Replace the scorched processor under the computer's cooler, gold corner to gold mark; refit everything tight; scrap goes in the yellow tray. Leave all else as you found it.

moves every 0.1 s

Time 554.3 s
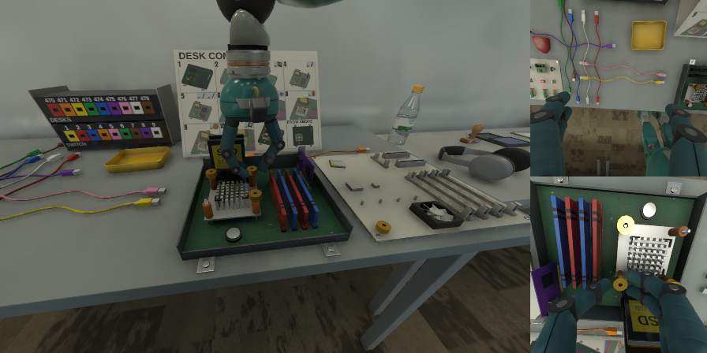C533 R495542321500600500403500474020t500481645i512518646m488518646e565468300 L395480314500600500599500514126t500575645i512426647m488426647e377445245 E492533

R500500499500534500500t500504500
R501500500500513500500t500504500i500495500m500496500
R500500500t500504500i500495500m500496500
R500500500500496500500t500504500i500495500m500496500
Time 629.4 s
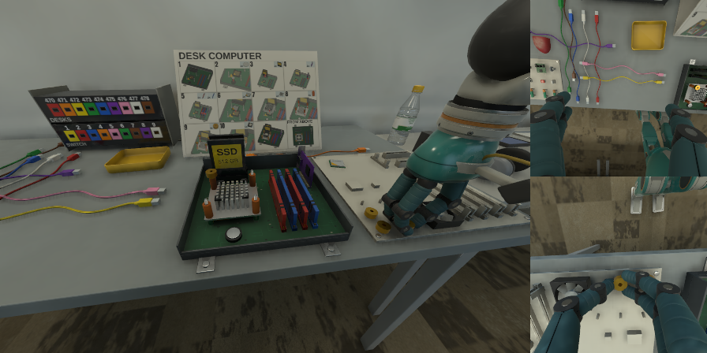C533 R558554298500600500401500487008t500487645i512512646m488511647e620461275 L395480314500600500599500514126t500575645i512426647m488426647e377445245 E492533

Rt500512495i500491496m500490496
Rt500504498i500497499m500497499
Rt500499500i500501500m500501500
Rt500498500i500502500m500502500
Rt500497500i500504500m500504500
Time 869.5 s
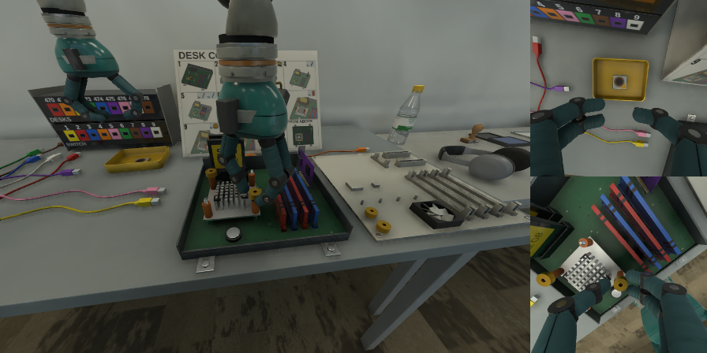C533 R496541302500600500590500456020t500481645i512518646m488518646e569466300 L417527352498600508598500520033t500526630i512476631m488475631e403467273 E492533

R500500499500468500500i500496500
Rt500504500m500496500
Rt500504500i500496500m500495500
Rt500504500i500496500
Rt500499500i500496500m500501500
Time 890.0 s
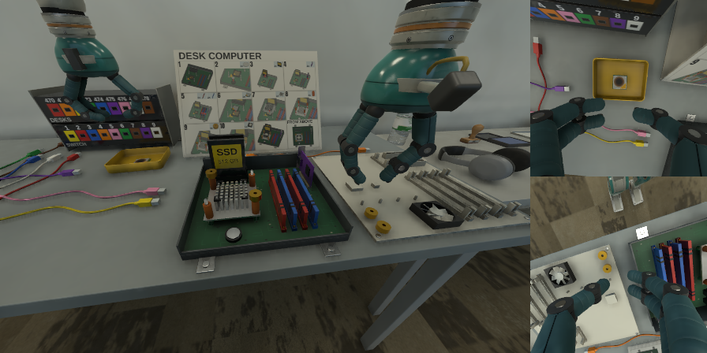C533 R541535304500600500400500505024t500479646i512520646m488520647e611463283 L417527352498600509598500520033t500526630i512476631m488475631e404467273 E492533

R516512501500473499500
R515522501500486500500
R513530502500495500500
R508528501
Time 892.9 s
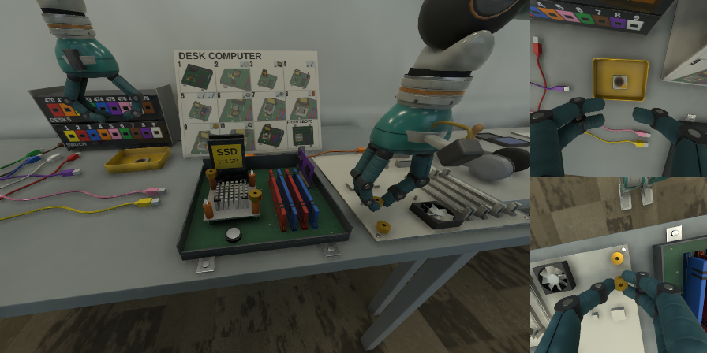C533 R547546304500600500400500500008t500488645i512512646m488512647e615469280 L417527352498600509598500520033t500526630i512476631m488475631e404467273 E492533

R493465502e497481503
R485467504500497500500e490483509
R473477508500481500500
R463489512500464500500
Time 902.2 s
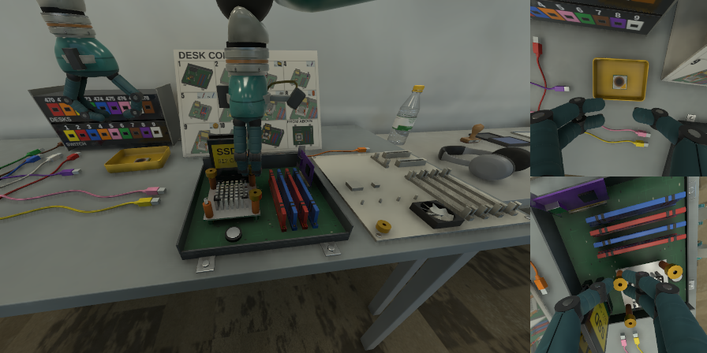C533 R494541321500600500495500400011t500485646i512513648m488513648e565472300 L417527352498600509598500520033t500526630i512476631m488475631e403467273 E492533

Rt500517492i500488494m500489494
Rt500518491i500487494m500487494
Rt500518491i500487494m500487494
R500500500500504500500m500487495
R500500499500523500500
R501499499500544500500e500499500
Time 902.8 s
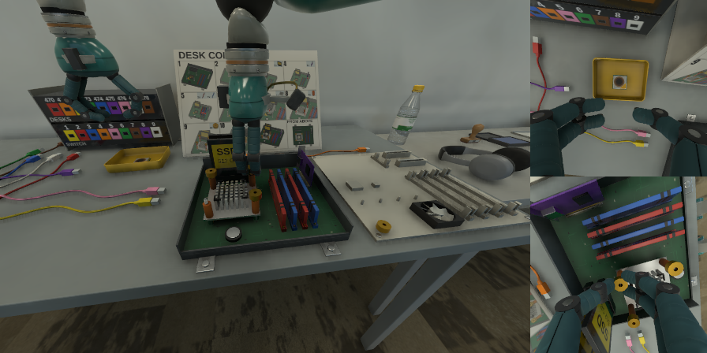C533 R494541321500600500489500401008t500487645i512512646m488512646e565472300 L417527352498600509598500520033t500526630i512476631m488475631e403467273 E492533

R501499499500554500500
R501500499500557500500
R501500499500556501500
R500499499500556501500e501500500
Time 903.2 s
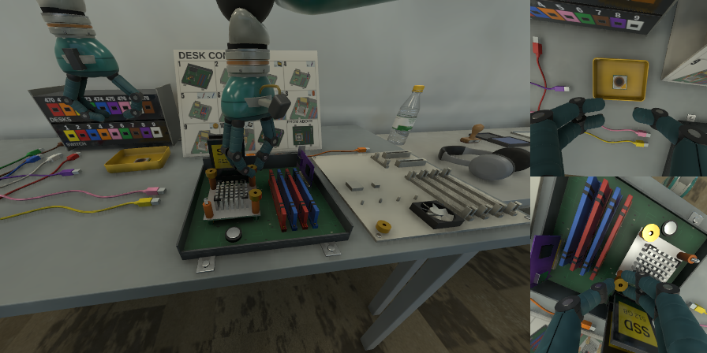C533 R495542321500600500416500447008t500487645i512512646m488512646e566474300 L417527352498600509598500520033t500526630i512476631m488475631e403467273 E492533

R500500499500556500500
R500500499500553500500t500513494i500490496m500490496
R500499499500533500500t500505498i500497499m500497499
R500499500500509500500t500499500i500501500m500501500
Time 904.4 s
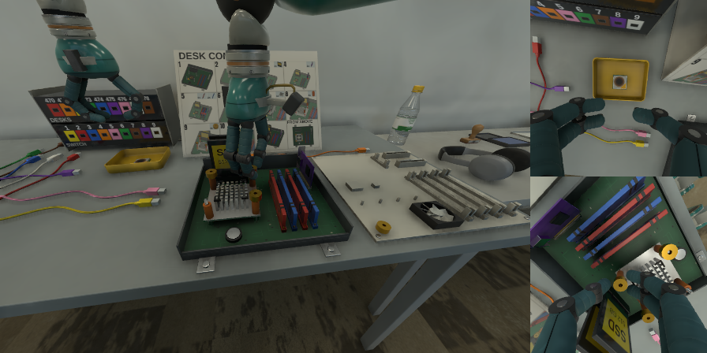C533 R494542321500600500466500406021t500480646i512519647m488519647e565473300 L417528352498600508598500520033t500526630i512476631m488475631e404467273 E492533

R499500500500467500500t500506500i500494500
R500500501500488500500t500506500i500494500m500495500
Rt500506500i500494500m500494500
R500500500500504500500t500500499i500499500m500494500
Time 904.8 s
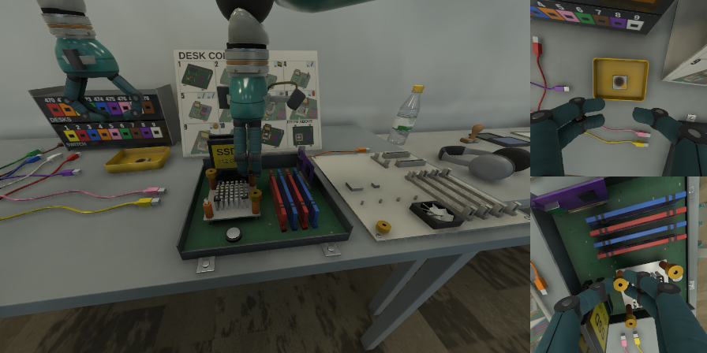C533 R494542321500600500495500400011t500486646i512514648m488514647e565472300 L417527352498600509598500520033t500526630i512476631m488475631e403467273 E492533

R500500500500523500500t500507497i500494497m500495498
R501500500500544500500t500513494i500489495m500491496
R501500500500555500500t500514494
R501500499500556500500m500492496e501500500
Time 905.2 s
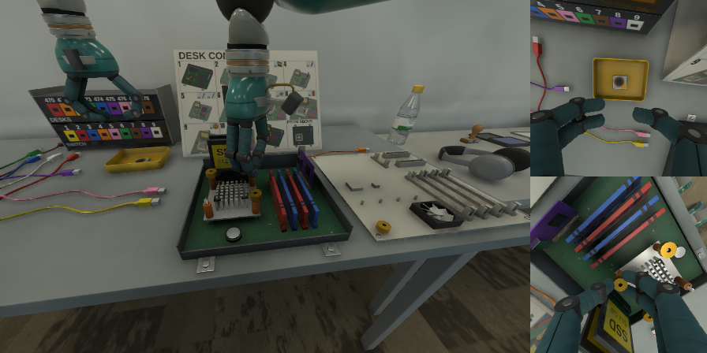C533 R495542321500600500444500417009t500487645i512512647m488513647e565473300 L417527352498600509598500520033t500526630i512476631m488475631e403467273 E492533

R501500499500556500500m500491496
R501500499500556500500
R500499499500557501500
R500499499501553501500t500509496i500493497m500493497
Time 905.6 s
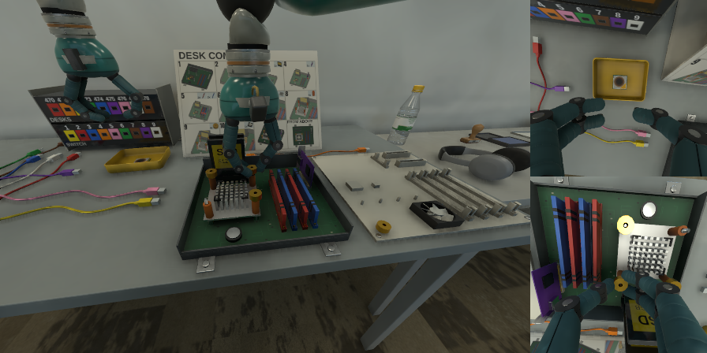C533 R495542321500600500401500485008t500487645i512512647m488513647e566474300 L417527352498600509598500520033t500526630i512476631m488475631e403467273 E492533

R500500499500534500500t500503499i500498499m500498499e500499500
R500500500500509500500t500499500i500501500m500501500
R500499501500479500500t500498500i500502500m500502500
R500500501500456499500t500497500i500503500m500503500
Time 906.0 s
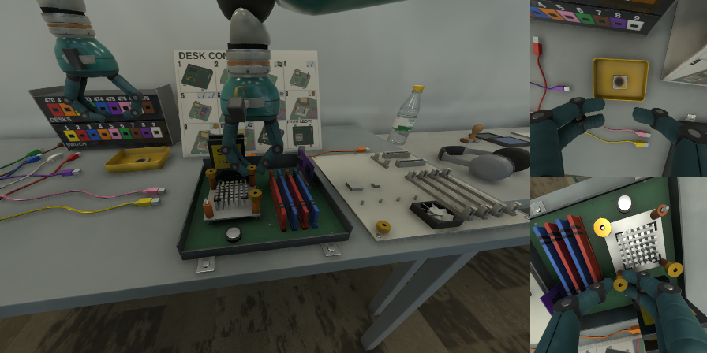C533 R495542321500600500400500502012t500485646i512514647m488514647e566474300 L417527352498600509598500520033t500526630i512476631m488475631e403467273 E492533

R500500501500445499500t500496500i500504500m500504500
R500500500500444500500t500496500i500504500m500505500
R499500501500444500500m500503500e499495501
R499500501500444499500i500501500m500501500
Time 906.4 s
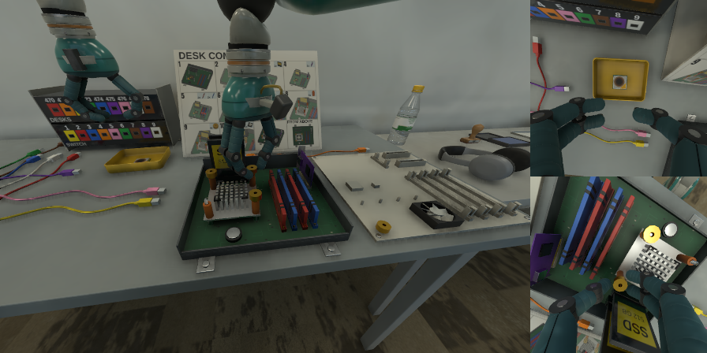C533 R495542321500600500430500428021t500481646i512519647m488519647e566473300 L417527352498600508598500520033t500526630i512476631m488475631e403467273 E492533

R499500501500443499500
R499500500500447500500t500505500i500495500m500495500
R499500500500467500500i500494500m500494500
R500500500500487500500t500506500i500494500m500494500
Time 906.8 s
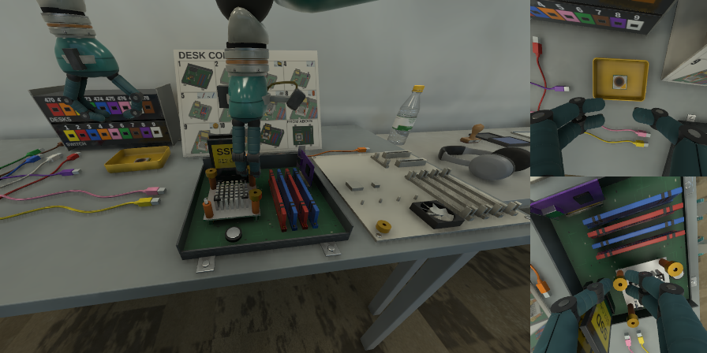C533 R494541321500600500493500400015t500484646i512515647m488516647e565472300 L417527352498600509598500520033t500526630i512476631m488475631e403467273 E492533

Rt500506500i500494500m500494500
R500500500500504500500t500501499i500498499m500499499
R501500500500524500500t500507497i500494497m500494497
R501501500500544500500t500513493i500489495m500490495e500499500
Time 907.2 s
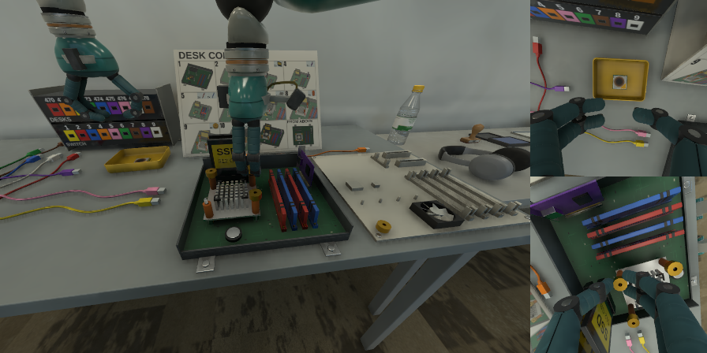C533 R494541321500600500489500401011t500485646i512513647m488514647e565472300 L417527352498600509598500520033t500526630i512476631m488475631e403467273 E492533

R501500500500554500500t500518491i500487494m500486494
R501499499500556500500t500517492m500487495
R501499499500556501500t500516493
R500499499500556501500e502501499
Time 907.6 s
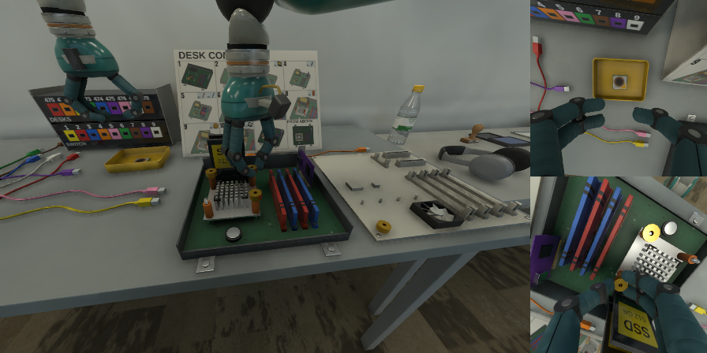C533 R495542321500600500416500446008t500487645i512512646m488512646e566473300 L417527352498600509598500520033t500526630i512476631m488475631e403467273 E492533

R500499499500557500500
R500499499500553500500t500512495i500491496m500490496
R500500499500533500500t500504498i500497499m500497499
R500499500500508500500t500499500i500501500m500501500
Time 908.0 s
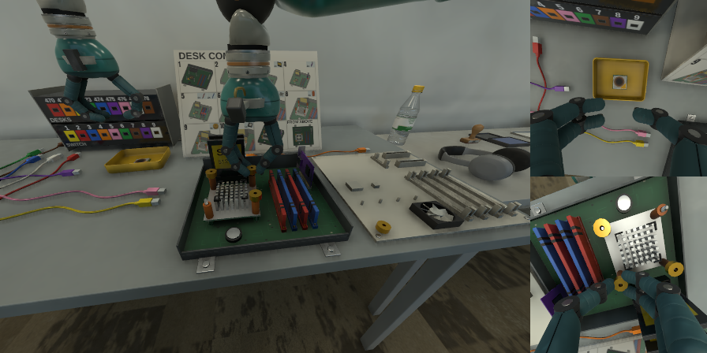C533 R495542320500600500401500513009t500487645i512512646m488513646e566475299 L417527352498600508598500520033t500526630i512476631m488475631e404467273 E492533

R500499501500479500500t500498500i500502500m500502500
R500500501500456500500t500497500i500503500m500503500e500495501
R500500501500446500500t500497500i500503500m500504500
R500500501500444499500
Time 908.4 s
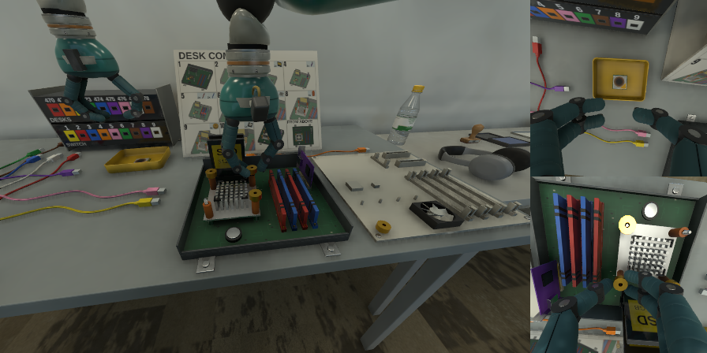C533 R495542321500600500407500462016t500483645i512516647m488516647e566473300 L417527352498600508598500520033t500526630i512476631m488475631e403467273 E492533

R499500501500443500500
R499500500500443500500t500499500i500502500
R499500500500444500500t500499500e499496500
R499500500500448499500t500504500i500495500m500496500
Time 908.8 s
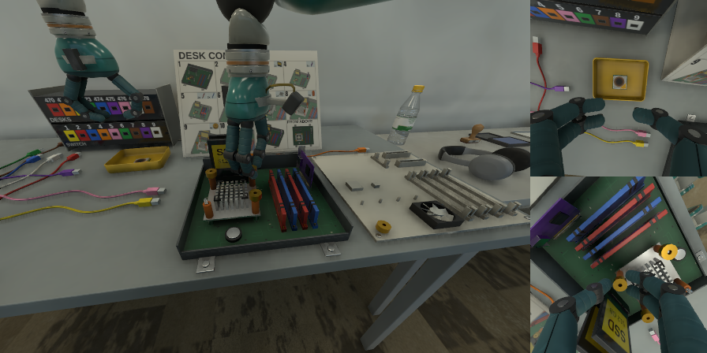C533 R494542321500600500466500406019t500482645i512518647m488518647e565472300 L417527352498600509598500520033t500526630i512476631m488475631e403467273 E492533

R499500500500467499500m500495500
R500501500t500505500i500494500m500495500
R500500500500498500500t500499500i500494500m500495500
Rt500501500i500498500m500499500
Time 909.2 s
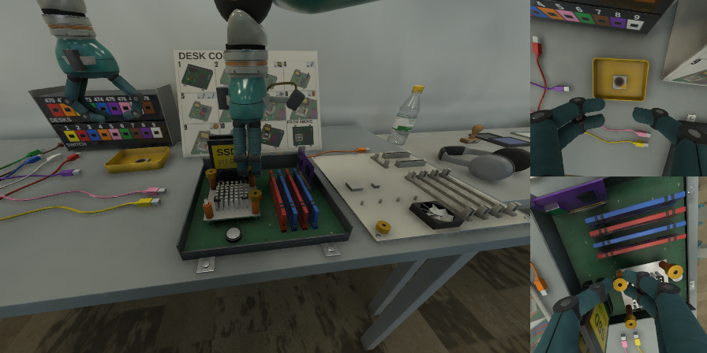C533 R494542321500600500495500400012t500485646i512513647m488514647e565472300 L417528352498600508598500520033t500526630i512476631m488475631e404467273 E492533

Rt500507497i500494497m500495498
Rt500514494i500491495m500491496
Ri500491496
Rt500512495
R500499500500504500500
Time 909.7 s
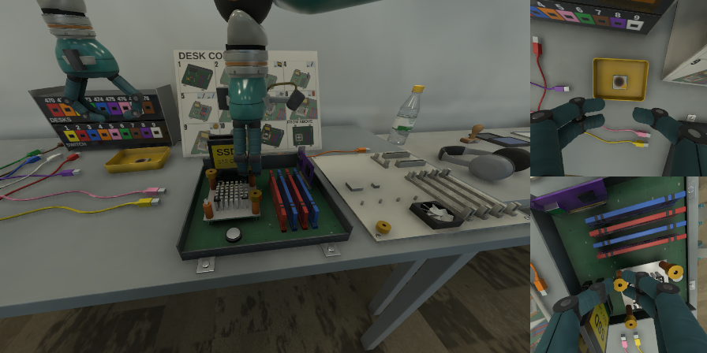C533 R494542321500600500494500400009t500486645i512512646m488512646e565472300 L417527352498600509598500520033t500526630i512476631m488475631e404467273 E492533

R500500500500523500500t500512495i500491496
R501500500500544501500i500490496m500491496
R501499500501554501500t500513495e502500500
R501499499500556500500
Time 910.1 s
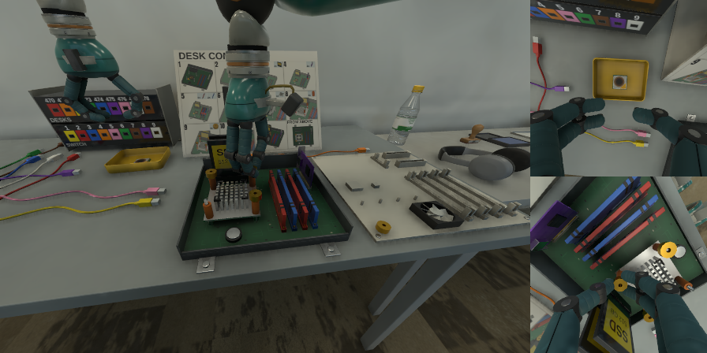C533 R494542321500600500444500417008t500487645i512512646m488512646e565473300 L417527352498600509598500520033t500526630i512476631m488475631e404467273 E492533

R501500499500556500500m500490496
R501500499500556501500t500513494i500489496e501501500
R500499499500556501500t500514494m500489496
R500500499500552500500t500511496i500491497m500491497
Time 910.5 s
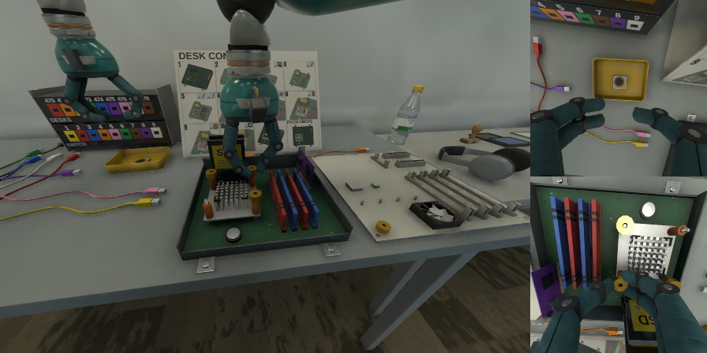C533 R495542321500600500401500486008t500487645i512512647m488512646e566474300 L417527352498600509598500520033t500526630i512476631m488475631e404467273 E492533

R500500500500533500500t500504499i500497499m500497499
R500500500500508500500t500499500i500501500m500501500
R500500500500479500500t500498500i500502500m500502500
R500500501500456500500t500497500i500503500m500503500
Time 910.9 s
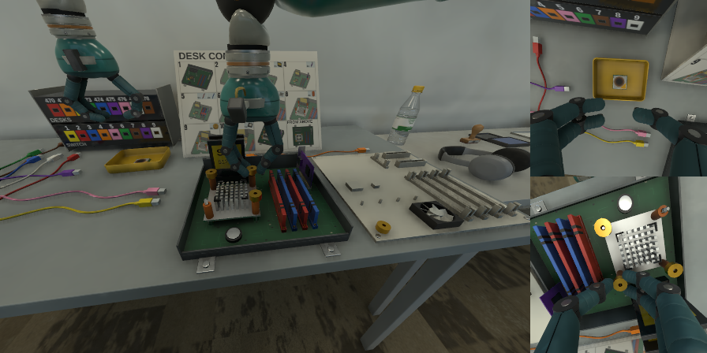C533 R495542320500600500400500508011t500485646i512513647m488514647e566474300 L417527352498600509598500520033t500526630i512476631m488475631e404467273 E492533

R500500501500446499500t500497500i500503500m500504500e499495501
R500500501500444499500t500497499i500503499
R499500501500443500500t500499499
R499500501500444500500t500499500i500502500
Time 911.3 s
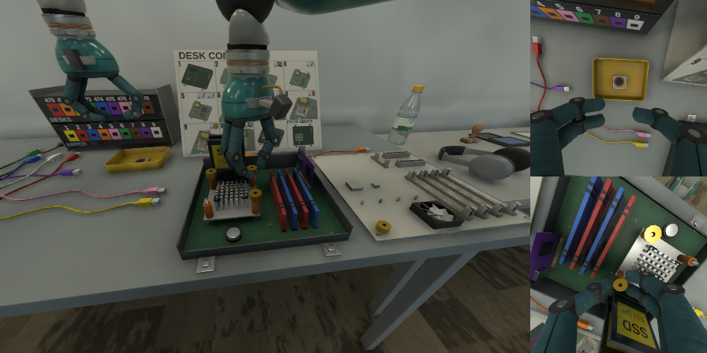C533 R495542321500600500431500428019t500482645i512517646m488517647e566473300 L417527352498600509598500520033t500526630i512476631m488475631e403467273 E492533

R499500500500444499500e499496500
R499500500500448499500t500503500i500497500m500496500
R499500500500467500500t500504500i500495500m500495500
R500500500t500504500i500495500m500495500
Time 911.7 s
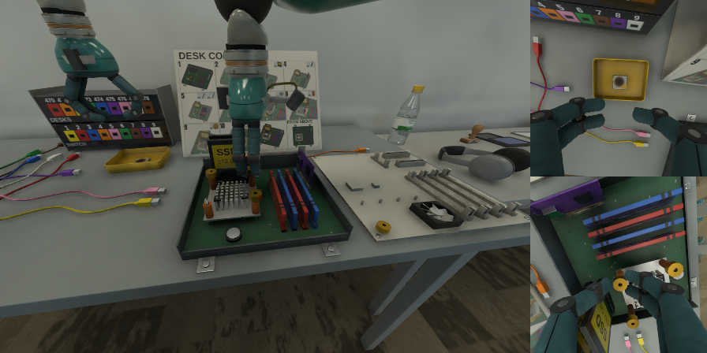C533 R494542321500600500493500400015t500484645i512515646m488515647e565472300 L417527352498600509598500520033t500526630i512476631m488475631e404467273 E492533

R500500500500498500500t500504500i500495500m500495500
R500500500500504500500t500499500i500495500m500497500
R501500500500523500500t500503499i500497499m500497499
R501500500500544500500t500510496i500493497m500493497e501500500
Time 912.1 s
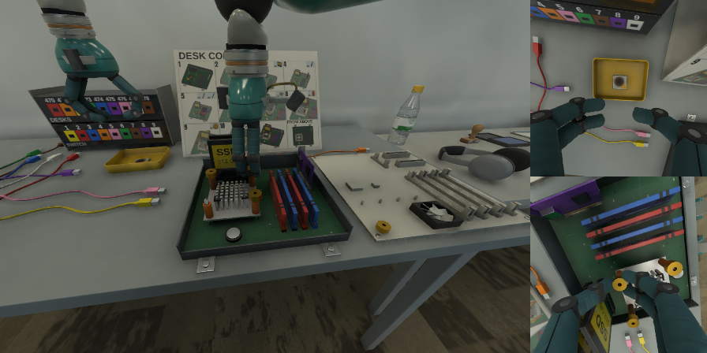C533 R494542321500600500481500402011t500484646i512512647m488513647e565472300 L417527352498600509598500520033t500526630i512476631m488475631e404467273 E492533

R501500500500554500500t500513495i500493496m500491496
R501500500500556501500m500491496
R501500499500556501500i500492497m500490496
R501499499500557500500t500512495e501500500
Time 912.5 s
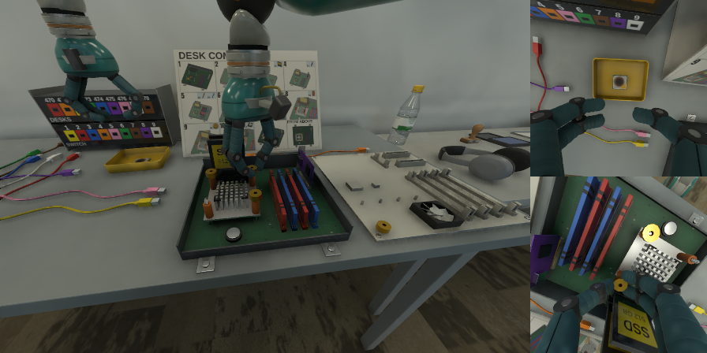C533 R495542321500600500416500446009t500486645i512512646m488512647e566474300 L417527352498600509598500520033t500526630i512476631m488475631e403467273 E492533

R500500499500557500500i500491497m500489496
R500500499500553500500t500509497i500493498m500492497
R500499499500534500500t500503499i500498499m500497499
R500500500500509500500t500499500i500501500m500501500
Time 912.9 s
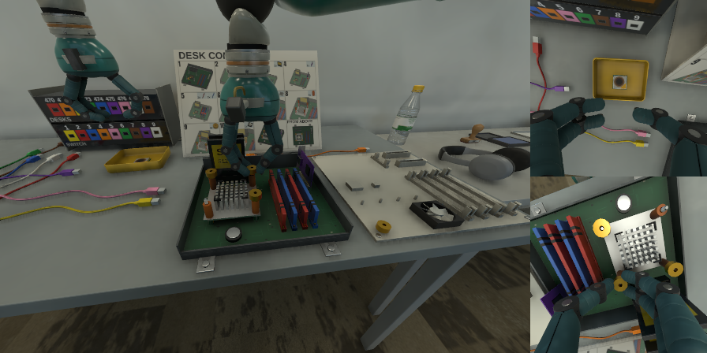C533 R495542320500600500401500513009t500486645i512512647m488513647e566474300 L417527352498600509598500520033t500526630i512476631m488475631e403467273 E492533

R500500501500479500500t500498500i500502500m500502500
R500500501500456500500t500497500i500503500m500503500e500495500
R500500501500445500500t500496500i500503500m500504500
R500500501500444500500i500503499
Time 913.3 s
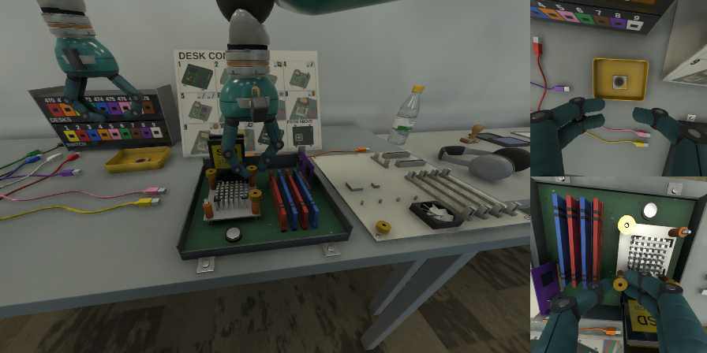C533 R495542321500600500407500463016t500483645i512516647m488516647e566473300 L417527352498600509598500520033t500526630i512476631m488475631e404467273 E492533

R500500501500443499500t500499499
R499500501500444499500m500502500
R498500500500444500500t500499500i500501500e498495501
R499500500500447500500t500503501i500497501m500495500
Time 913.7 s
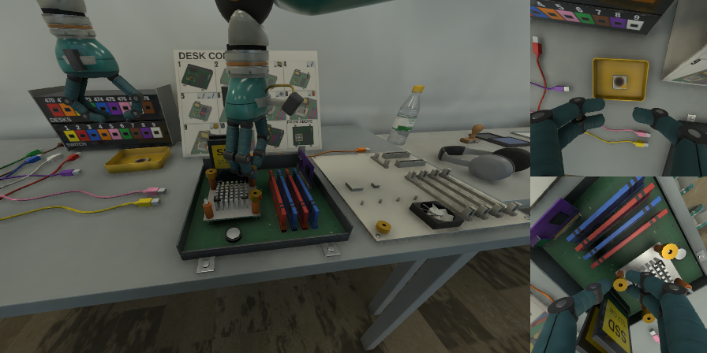C533 R494542321500600500465500406020t500481645i512517646m488518647e565472300 L417527352498600508598500520033t500526630i512476631m488475631e404467273 E492533

R500499500500466500500
R500500500500487500500t500504500i500496500m500494499
R500500500t500505500i500495500m500494500
R500500500500504500500t500505500i500495500m500499500
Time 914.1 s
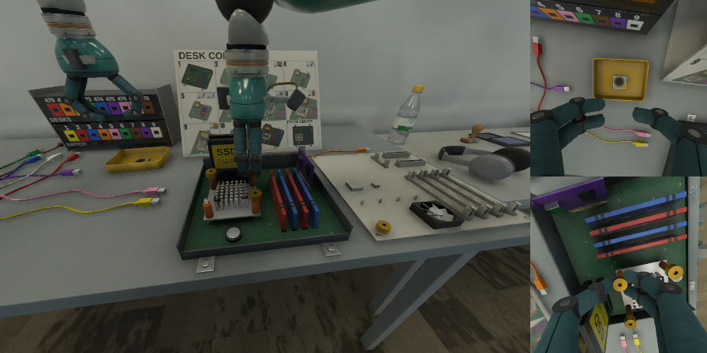C533 R494542321500600500495500400012t500485646i512514647m488513647e565472300 L417527352498600509598500520033t500526630i512476631m488475631e403467273 E492533

R500500500500524500500t500500499i500498500
R501501500500545500500t500507497i500496498m500494497
R501501500500554500500t500512494i500492496m500489495e501501500
R501500499500556500500t500513495i500492496m500489496
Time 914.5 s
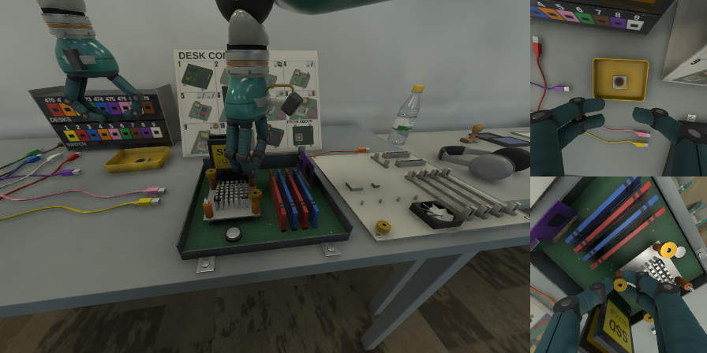C533 R494542321500600500444500417009t500486645i512512646m488513647e565473300 L417527352498600508598500520033t500526630i512476631m488475631e403467273 E492533

R501500499500556500500
R501500499500557501500t500511495
R500499499500556501500i500492497e501501499
R500499499500552500500t500508497i500494498m500492497
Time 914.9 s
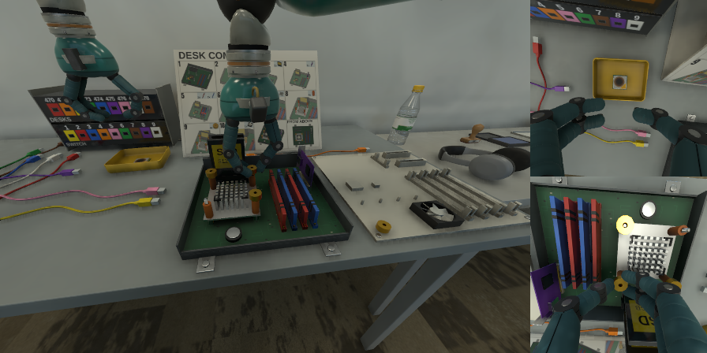C533 R495542321500600500401500485008t500487645i512512646m488512647e566474300 L417527352498600509598500520033t500526630i512476631m488475631e403467273 E492533

R500500499500533500500t500503499i500498499m500497499
R500500500500509500500t500499500i500501500m500501500
R500500501500479500500t500498500i500502500m500502500
R500500501500456500500t500497500i500503500m500503500
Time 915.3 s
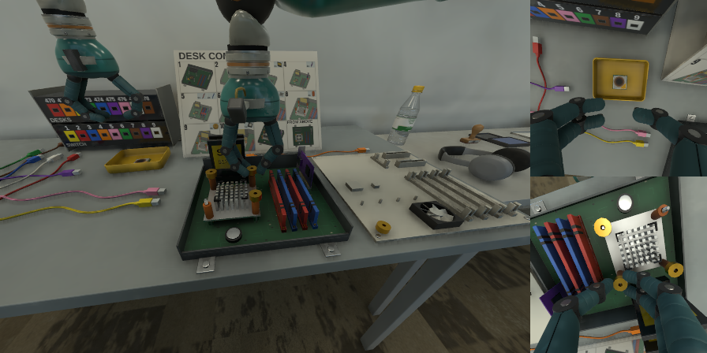C533 R495542321500600500400500501012t500485645i512514647m488514647e566474299 L417528352498600509598500520033t500526630i512476631m488475631e404467273 E492533

R500500501500446499500t500496500i500504500m500504500e499495501
R500500501500444499500m500504500
R499500501500443500500t500499500
R499499500500443500500
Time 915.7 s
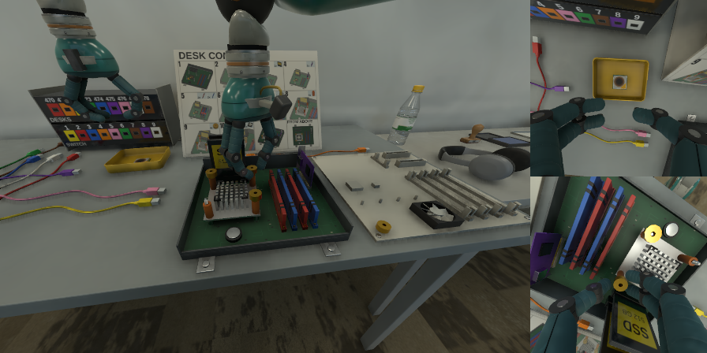C533 R495542321500600500431500428020t500481646i512518647m488518647e566473300 L417527352498600509598500520033t500526630i512476631m488475631e403467273 E492533

R499500500500444500500t500499500
R499500500500448499500t500504500i500496500m500495500e498495501
R499500500500467499500t500505500i500495500m500494500
R500500500500488500500t500505500i500495500m500494500
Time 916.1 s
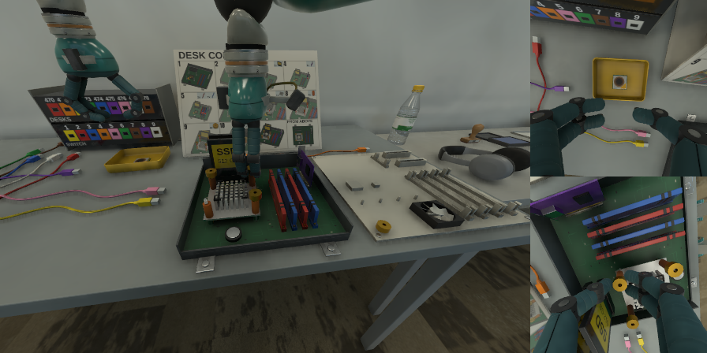C533 R494542321500600500493500400014t500484646i512515647m488515647e565471300 L417527352498600508598500520033t500526630i512476631m488475631e403467273 E492533

Rt500505500i500495500m500494500
R500500500t500500499i500495500m500498500
Rt500504498i500498499m500496498
Rt500511496i500493497m500491496
Rt500514495i500492496m500489496
Ri500492496m500490496
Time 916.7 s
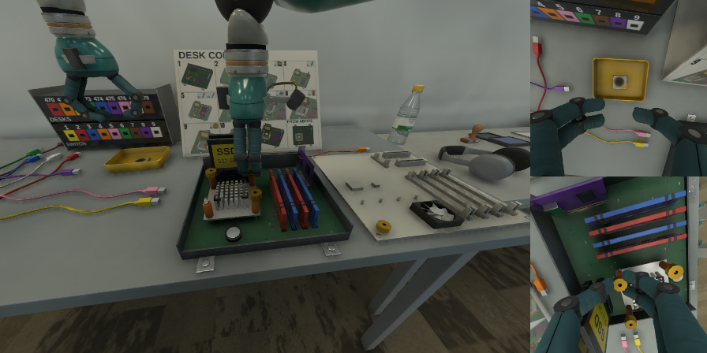C533 R494542321500600500494500400009t500486645i512512647m488512647e565472300 L417527352498600509598500520033t500526630i512476631m488475631e403467273 E492533

R500499500500504500500i500491497
R500500500500523500500
R501500500500544500500
R501500499500554500500
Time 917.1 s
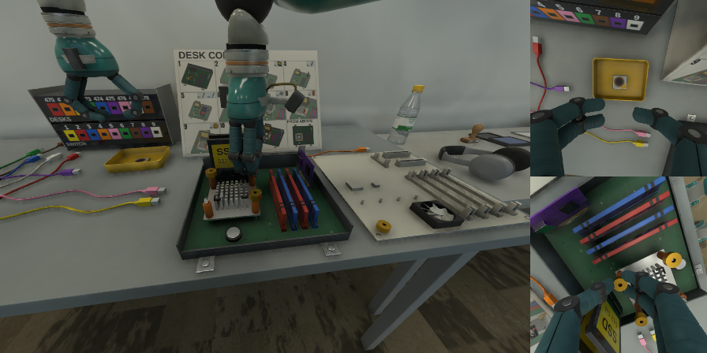C533 R494542321500600500462500407008t500487645i512512647m488512647e565472300 L417527352498600509598500520033t500526630i512476631m488475631e403467273 E492533

R501500499500556501500e502500499
R501500499500556501500
R501500499500556500500
R500500499500557500500
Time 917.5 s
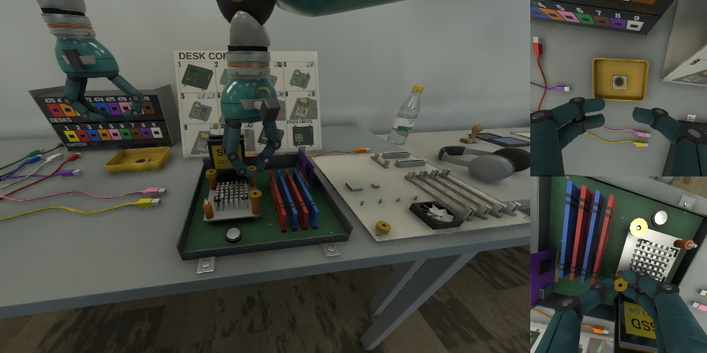C533 R495542321500600500406500465008t500487645i512512647m488512647e566474300 L417527352498600509598500520033t500526630i512476631m488475631e404467273 E492533

R500500499500552500500t500509496i500493497m500492497
R500500499500533500500t500503499i500498499m500497499e501499501
R500500500500509500500t500499500i500501500m500501500
R500500501500479500500t500498500i500502500m500502500
